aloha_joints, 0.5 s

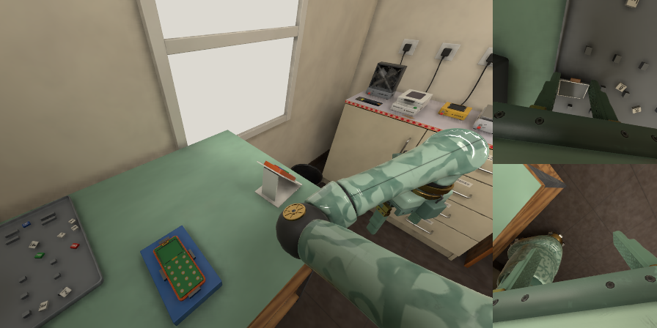R joints 74 -21 67 120 49 148 29, 402 -424 47, 0 0 -100, 2 -100 0, 110. L joints 83 101 -84 129 111 -91 0, 335 447 27, 0 0 -100, 82 57 0, 43. Torso joints 216. Base. Camera 205 -18 459, 76 -17 -63, -21 -98 0
[1.446, 1.767, -1.467, 2.247, 1.931, -1.586, -0.001, 0.39, 1.289, -0.367, 1.164, 2.101, 0.858, 2.591, 0.504, 1.00, 0.216, 0.000, 0.000, 0.000]

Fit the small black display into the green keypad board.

[1.444, 1.745, -1.459, 2.222, 1.937, -1.594, -0.002, 0.37, 1.289, -0.367, 1.164, 2.101, 0.858, 2.591, 0.504, 1.00, 0.216, 0.000, 0.000, 0.000]
